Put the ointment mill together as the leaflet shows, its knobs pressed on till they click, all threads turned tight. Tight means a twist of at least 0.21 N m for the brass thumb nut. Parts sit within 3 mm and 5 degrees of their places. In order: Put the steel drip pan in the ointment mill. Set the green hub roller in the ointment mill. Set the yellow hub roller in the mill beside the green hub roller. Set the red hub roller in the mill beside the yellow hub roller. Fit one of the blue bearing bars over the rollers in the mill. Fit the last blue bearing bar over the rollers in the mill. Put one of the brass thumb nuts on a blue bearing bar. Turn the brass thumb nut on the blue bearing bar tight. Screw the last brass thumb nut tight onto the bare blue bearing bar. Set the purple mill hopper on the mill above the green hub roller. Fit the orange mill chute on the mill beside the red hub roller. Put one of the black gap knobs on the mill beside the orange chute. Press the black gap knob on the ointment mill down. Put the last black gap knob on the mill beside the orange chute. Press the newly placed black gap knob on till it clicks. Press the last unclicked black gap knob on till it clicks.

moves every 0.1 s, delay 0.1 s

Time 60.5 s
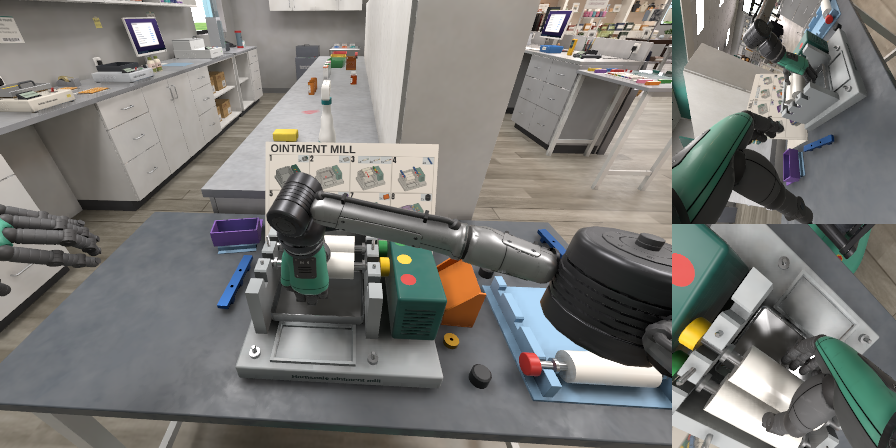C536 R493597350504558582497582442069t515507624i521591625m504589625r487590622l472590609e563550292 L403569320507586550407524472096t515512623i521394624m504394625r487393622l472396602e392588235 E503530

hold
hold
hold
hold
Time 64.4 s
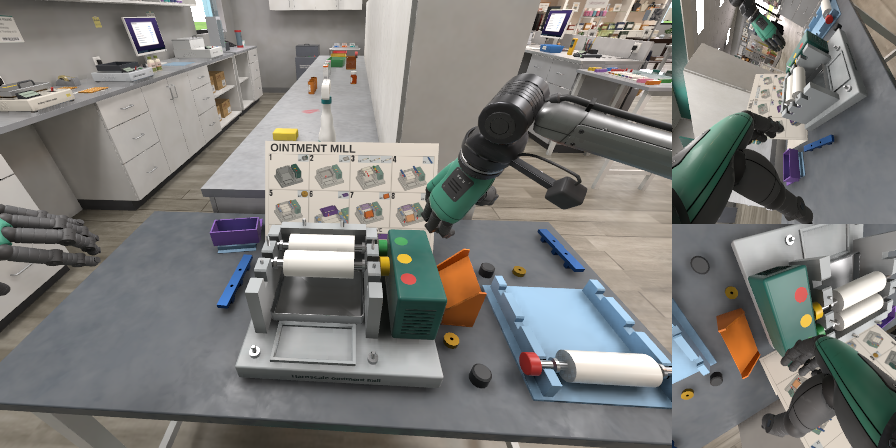C536 R565571352556566549422563504067t515506624i521587625m504588625r488588622l473590609e612532266 L403569320507586550407524472096t515512623i521394624m504394625r487393622l472396602e392588235 E503530

R575501482505538521500e533501449
R571500478506538521500e529502446
R567500474507537521500e524504444
R562501471507536522500e520506442
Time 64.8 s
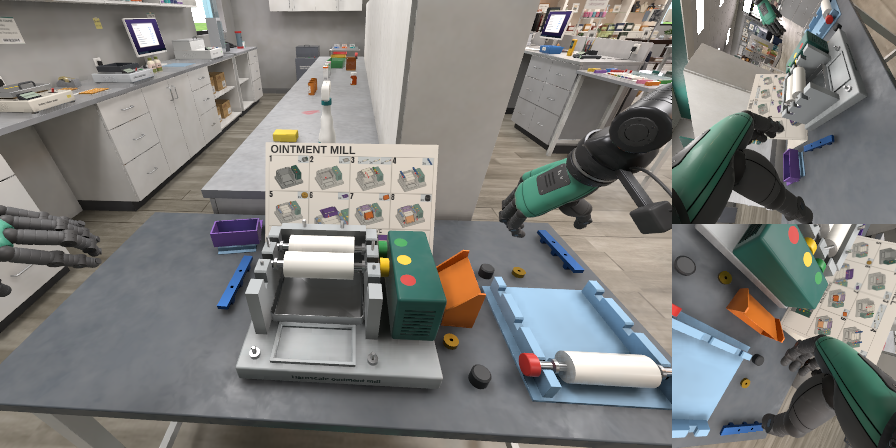C536 R595572343555580524423537551067t515506624i521587625m504588625r488588622l473590609e624533243 L403569320507586550407524472096t515512623i521394624m504394625r487393622l472396602e392588235 E503530

R557501470507535522500
R551503469507533522500
R546503469507531521500
R540502469507529520500
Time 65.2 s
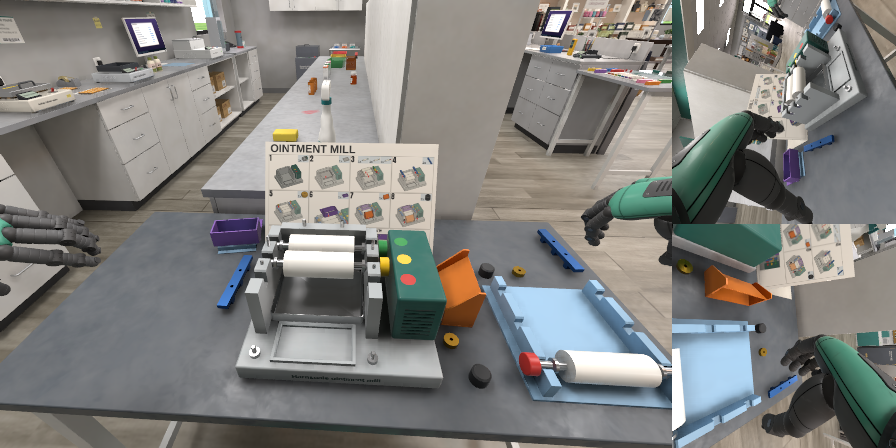C536 R617573330536593511450509586067t515506624i521587625m504588625r488588622l473590609e628536221 L403569320507586550407524472096t515512623i521394624m504394625r487393622l472396602e392588235 E503530

R535502470507526519500e498510456
R530502473507523517500e496511460
R525502476506521515500e495511466
R520501480506518514500e495508472
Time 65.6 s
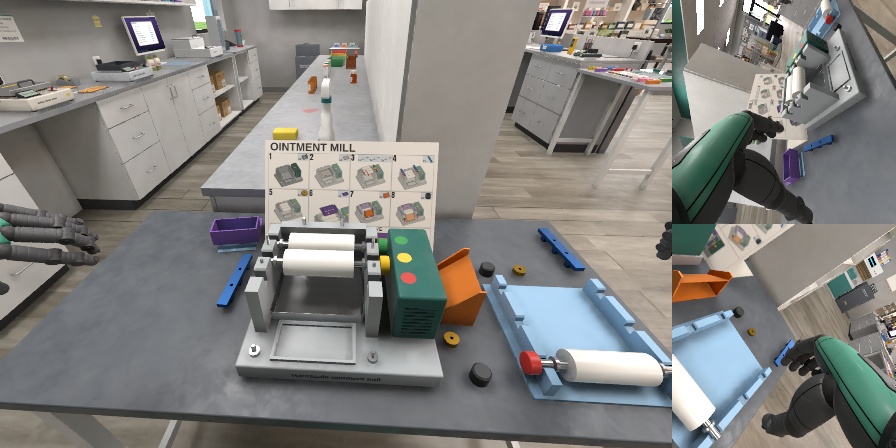C536 R629573318515598512484491598067t515506624i521587625m504588625r488588622l473590609e626539204 L403568320507586550407524472096t515512623i521394624m504394625r487393622l472396602e392588235 E503530

R516502483505514511500e495507477
R512502486504510508500e495505483
R508501490502507506500e496504488
R504500495501504504500e498502494
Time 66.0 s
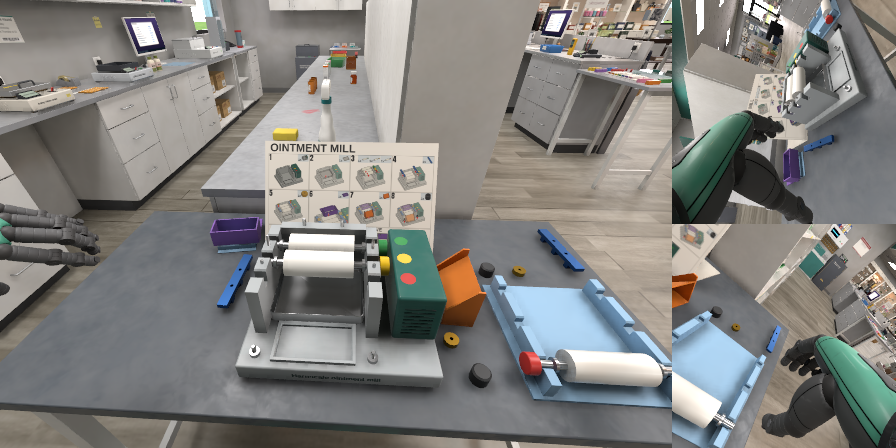C536 R635574312503599517504483598067t515506624i521587625m504588625r488588622l473590609e623542197 L403568320507586550407524472096t515512623i521394624m504394625r487393622l472396602e392588235 E503530

Re499501498
hold
hold
R490511500t500501500m500499500
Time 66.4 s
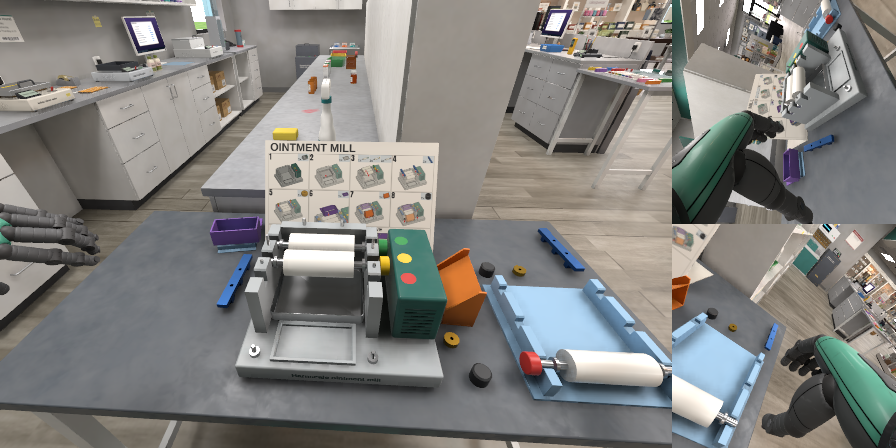C536 R636574311501598517507483598067t515506624i521587625m504588625r488588622l473590609e623542196 L403568320507586550407524472096t515512623i521394624m504394625r487393622l472396602e392588235 E503530

R479524501t501500500i500499500m499500500r500499500
R469537501t500501500m500499500
R463542502500500499500r500499500l500499500e500501499
R460545502t500505500i500497500m500499500r500499500e501502503 Le500501501
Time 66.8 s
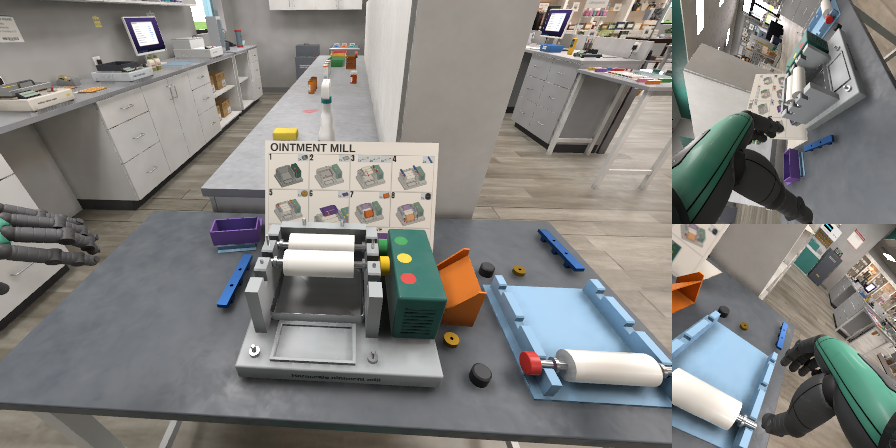C536 R625587311502599517507483598066t515507624i521587625m504587625r488587622l473589609e623542195 L403568320507586550407524472096t515512623i521394624m504394625r487393622l472396602e392588235 E503530

R461544502t501500500i500499500
R469537501t500501500m500499500
R479529500t500499500
R489516500
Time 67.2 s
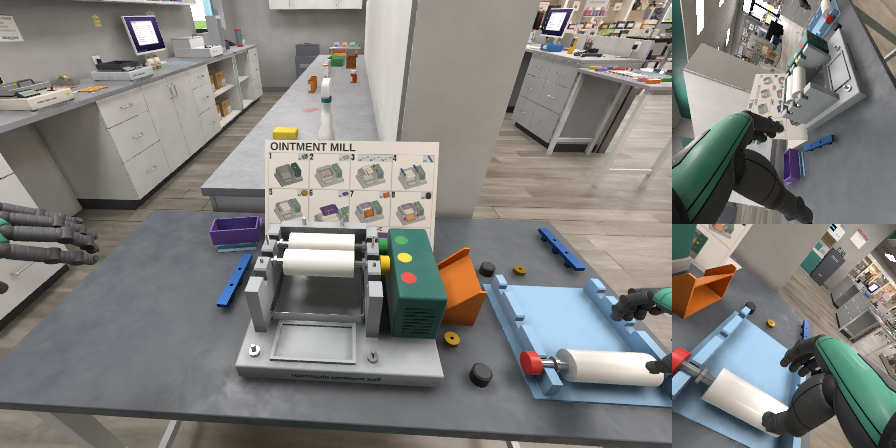C536 R612603312502598517507483598063t515508624i521585625m504586625r488587622l473589609e624542198 L403568320507586550407524472096t515512623i521394624m504394625r487393622l472396602e392588235 E503530

hold
hold
hold
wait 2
R501500501
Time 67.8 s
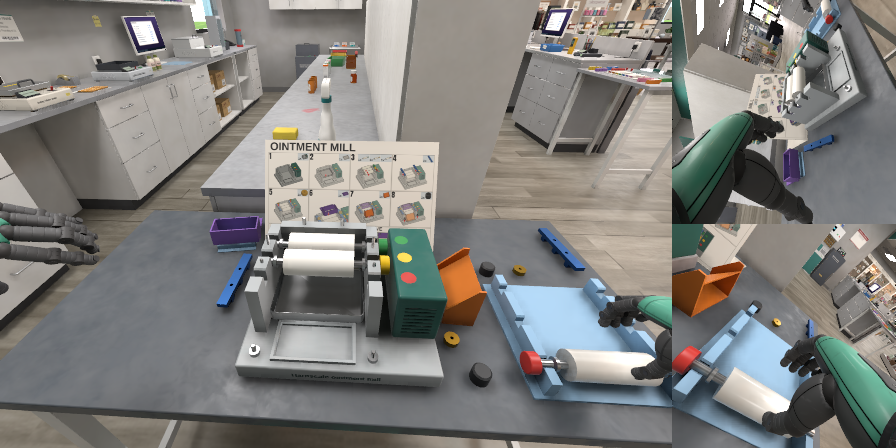C536 R611604312502598517507483598063t515508625i521586625m504586625r488587622l473589609e624542199 L403568320507586550407524472096t515512623i521394624m504394625r487393622l472396602e392588235 E503530

hold
hold
R500499500
hold
R500501499
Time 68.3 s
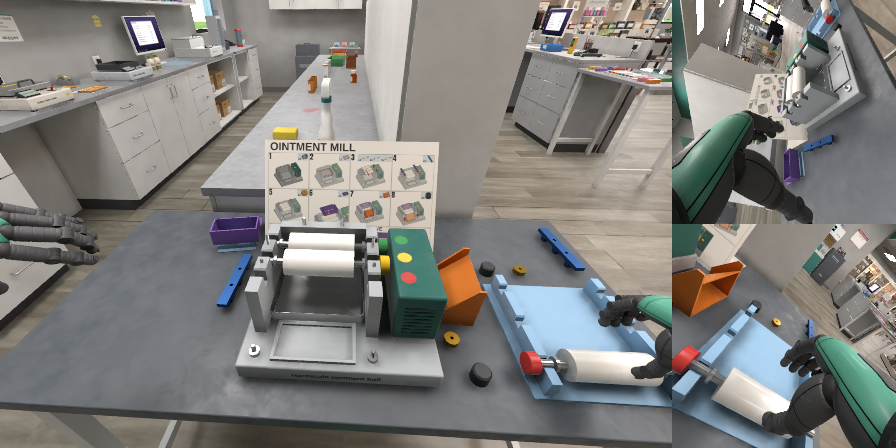C536 R611604312502598517507483598063t515508625i521586625m504586625r488587622l473589609e624542199 L403568320507586550407524472096t515512623i521394624m504394625r487393622l472396602e392588235 E503530

R500510497
R500520495500499501500
R500526497
R500528500
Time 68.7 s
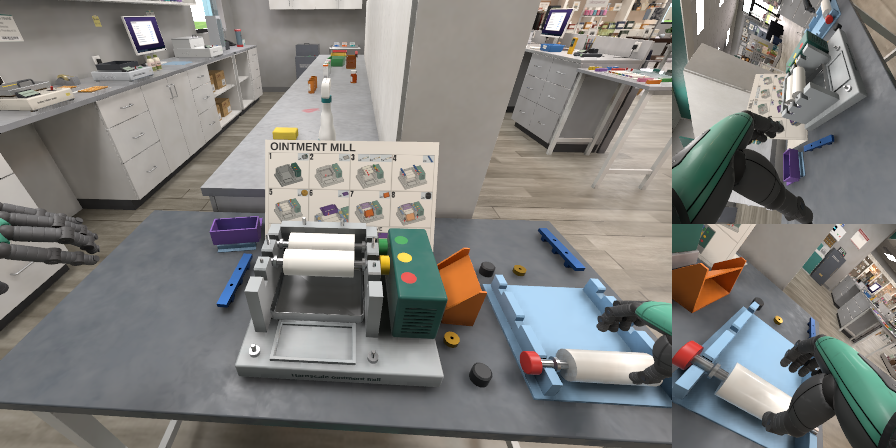C536 R611609311501598517507483598063t515508625i521586625m504586625r488587622l473589609e625541200 L403568320507586550407524472096t515512623i521394624m504394625r487393622l472396602e392588235 E503530

R500525502
R500519502
R500510501
hold
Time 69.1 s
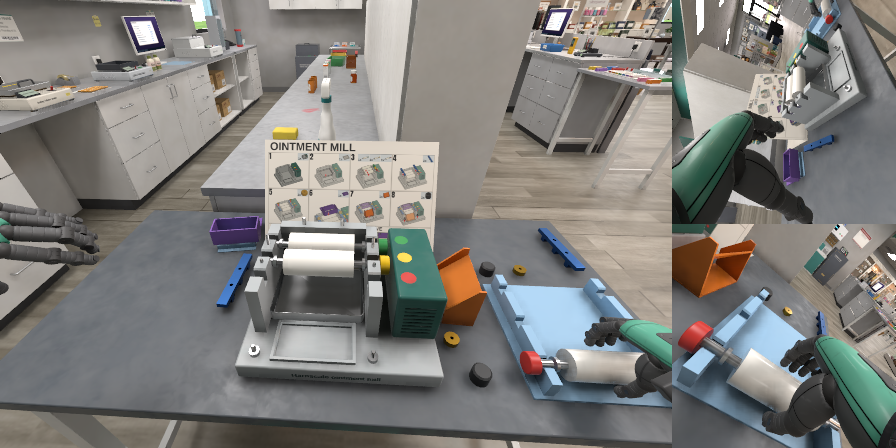C536 R611619312501599517507483598063t515508625i521586625m504586625r488587622l473589609e625542203 L403568320507586550407524472096t515512623i521394624m504394625r487393622l472396602e392588235 E503530

hold
Rt500502500i500496500m500497500r500497500l500496500
R500500500t500505500i500494500m500495500r500495500l500494500
Rm500495500r500495500l500495500
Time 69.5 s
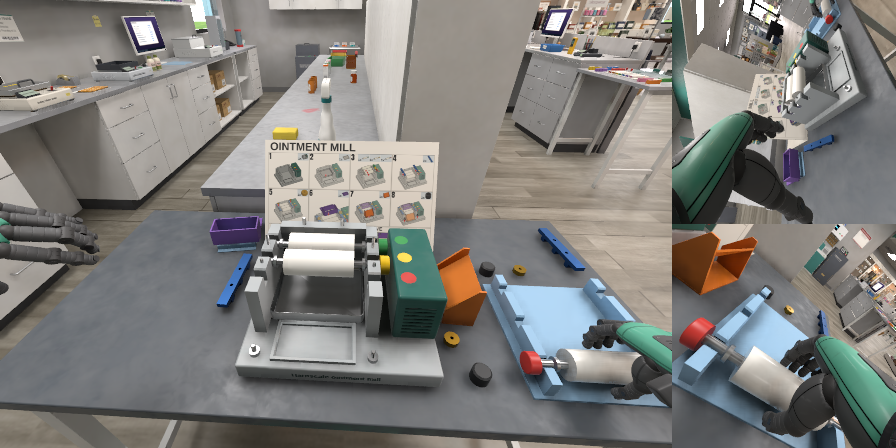C536 R611619312501598517507483598058t515510625i521582625m504583625r488584622l473585609e626542203 L403568320507586550407524472096t515512623i521394624m504394625r487393622l472396602e392588235 E503530

Rt500504500i500495500m500495500r500495500l500495500
Rt500504500i500495500m500495500r500495500l500495500
Rt500504500i500495500m500495500r500495500l500495500
Rt500504500i500495500m500495500r500495500l500495500
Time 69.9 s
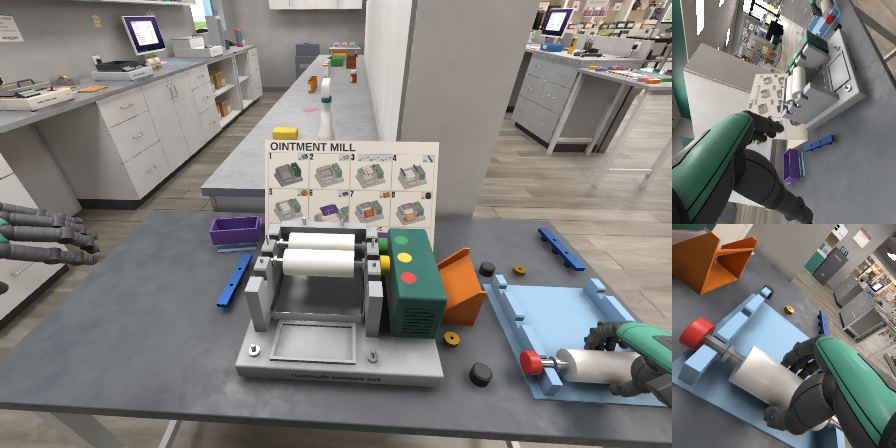C536 R611619312501598517507483598048t515515625i521577625m504577625r488578622l473578609e626542203 L403568320507586550407524472096t515512623i521394624m504394625r487393622l472396602e392588235 E503530

Rt500499500i500501500m500495500r500495500l500495500
Rt501520497i500491499m500496499r500495500
Rt503540487i500481495m500491497r500495499
Rt506554475i499472491m500487495r500492498
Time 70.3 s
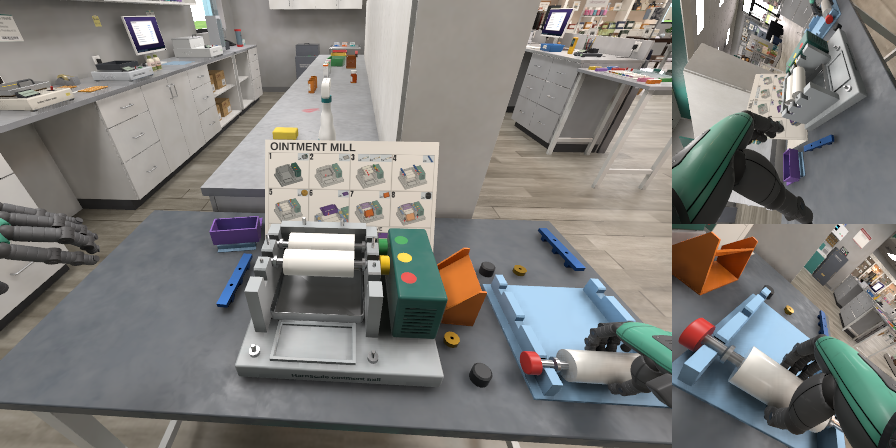C536 R611619312501598517507483598044t516517624i521575625m504575625r487575622l473574609e626542204 L403568320507586550407524472096t515512623i521394624m504394625r487393622l472396602e392588235 E503530

Rt505552476m501486495
Rt505553476i499470491m501483495l500497500
hold
Rt506552475r501492498l500497500
R501497500t506553475l500497500
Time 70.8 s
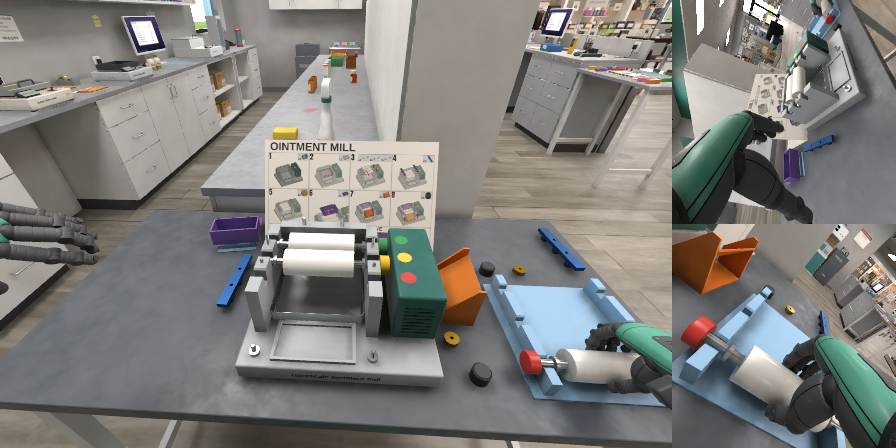C536 R611619312501598517506483598042t516518625i519575625m504575625r487575622l473573609e626542204 L403568320507586550407524472096t515512623i521394624m504394625r487393622l472396602e392588235 E503530

R500486500
R498473501500499499500
R486463503500493495500
R473459505500485490500
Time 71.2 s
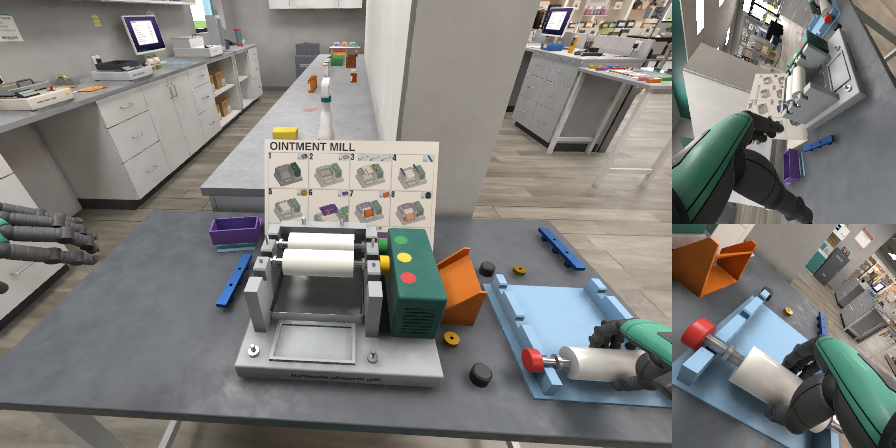C536 R610613312502599517504483598042t518518625i519575625m504574625r487574621l473571609e625541201 L403568319507587550407524472096t515512623i521394624m504394625r487393622l472396602e392588235 E503530

R463464507500479486500t503553474i501469490l500498500
R460471509499476485500
R458477509499476485500
R459476509499475484500t501553475
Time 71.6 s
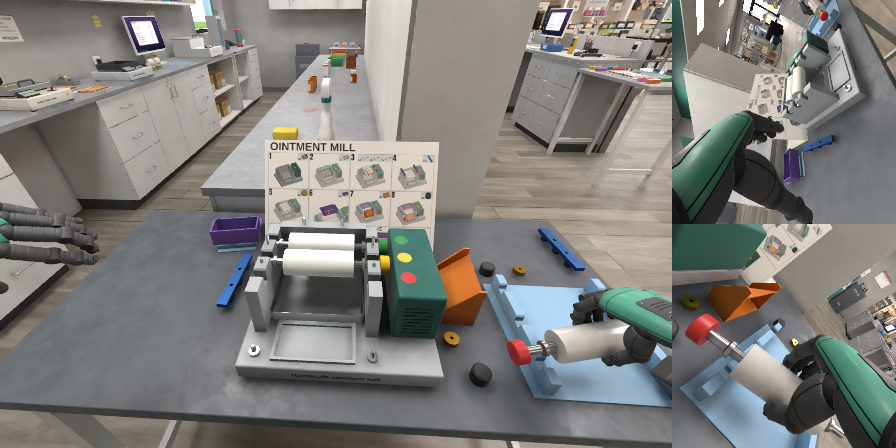C536 R597601315515597518472487595042t519518624i520575625m504574625r487574621l473570609e626539207 L403568320507586550407524472096t515512623i521394624m504394625r487393622l472396602e392588235 E503530

R459476508499475484500
R459476507499475485500
R459476507499476485500
R460476507499476485500
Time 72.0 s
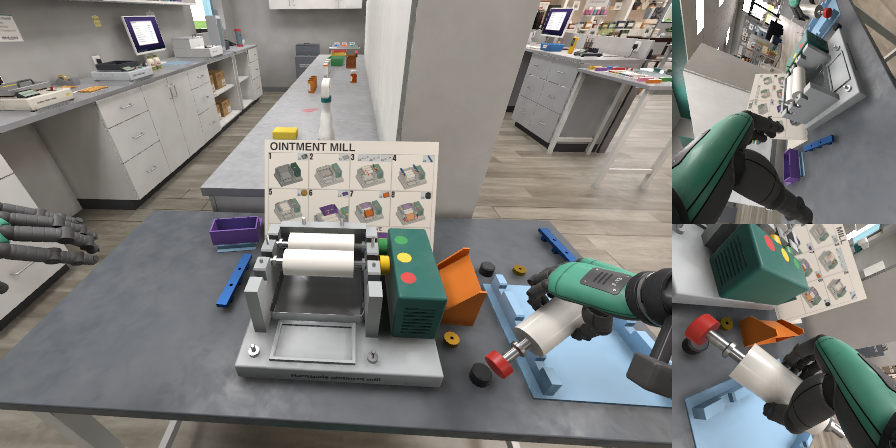C536 R581592319529593524439498579042t518518625i520575625m504574625r487574621l473570609e628538220 L403568320507586550407524472096t515512623i521394624m504394625r487393622l472396602e392588235 E503530

R460477507499475484500t500553475r501494499l501499500e498491540
R460478507499475484500e495487542
R460478507500476485500e491485543
R460481506499476485500e488487543
